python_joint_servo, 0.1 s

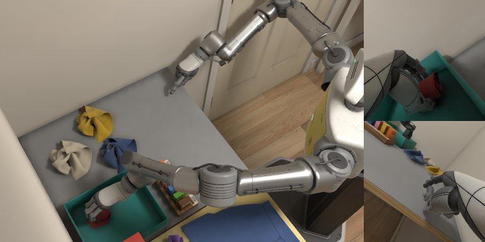R joints 60 67 -77 113 57 -17 23, 661 -157 15, 20 27 -94, 56 75 34, 0, tips 27 86 101, 32 119 131, 5 44 70, -10 41 63. L joints 99 54 -126 72 -129 58 -67, 793 468 41, 28 31 -91, -60 -68 -42, 45, tips 14 -20 134, 25 -81 135, 6 -82 135, -11 -82 131. Torso joints 577. Base. Camera 452 919 1504, 9 -52 -85, -96 -26 6
right.servo_j([1.051, 1.172, -1.343, 1.975, 0.994, -0.297, 0.401])
right.gripper.move(0.000)
right.move_thumb(0.027, 0.086, 0.101)
right.move_index(0.032, 0.119, 0.131)
right.move_middle(0.005, 0.044, 0.070)
right.move_ring(-0.010, 0.041, 0.063)
left.servo_j([1.730, 0.937, -2.196, 1.253, -2.254, 1.008, -1.162])
left.gripper.move(0.045)
left.move_thumb(0.014, -0.020, 0.134)
left.move_index(0.025, -0.081, 0.135)
left.move_middle(0.006, -0.082, 0.135)
left.move_ring(-0.011, -0.082, 0.131)
torso.move(0.577)
base.move(0.000, 0.000, 0.000)

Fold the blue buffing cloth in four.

right.move_thumb(0.028, 0.086, 0.102)
right.move_middle(0.006, 0.043, 0.070)
left.servo_j([1.740, 0.945, -2.192, 1.255, -2.233, 1.005, -1.187])
left.gripper.move(0.051)
left.move_thumb(0.013, -0.016, 0.134)
left.move_index(0.025, -0.085, 0.135)
left.move_middle(0.006, -0.086, 0.135)
left.move_ring(-0.011, -0.086, 0.131)
